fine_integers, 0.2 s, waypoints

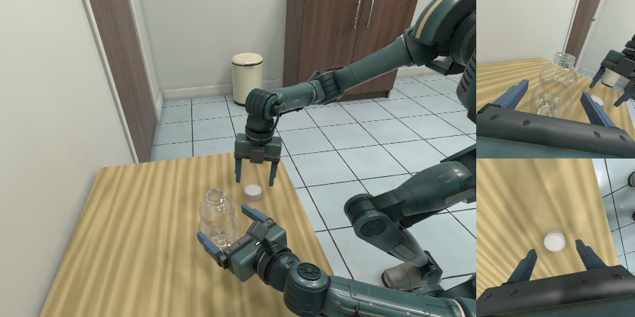R 515 -180 557, 10 5 -99, -96 26 -8, 76. L 608 -9 594, 51 -85 -15, -86 -51 1, 102. Camera 621 391 1044, -9 -81 -58, -99 14 -4
51456,-17985,55723,-18533,24013,-311,7587,60836,-858,59378,17281,-9757,14884,10200

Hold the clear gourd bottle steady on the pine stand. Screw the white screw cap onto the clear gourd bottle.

51894,-17875,54629,-21351,22567,-53,7187,61530,-2099,59081,17308,-9762,14877,9801
